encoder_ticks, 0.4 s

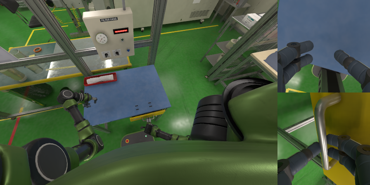R joints -49 -26 82 -12 -60 63, 276 -167 712, 71 -20 -68, 69 0 72, 5, tips 0 -11 144, 12 11 146, -12 12 146. L joints 23 4 104 43 -107 95, 477 307 967, 4 0 -100, 26 -97 1, 32, tips 0 25 146, 12 -24 147, -12 -24 146. Torso joints 747. Base. Camera 93 -14 1734, 45 -11 -88, -23 -97 0
1492,1750,2985,1915,1367,2766,5,0,-11,144,12,11,146,-12,12,146,2305,2093,3236,2534,829,3131,32,0,25,146,12,-24,147,-12,-24,146,747,0,0,2048

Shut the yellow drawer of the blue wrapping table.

1536,1768,2968,1886,1390,2742,0,0,13,132,12,-8,137,-12,-6,138,2304,2093,3235,2533,830,3131,32,0,25,146,12,-24,146,-12,-24,147,747,0,0,2048
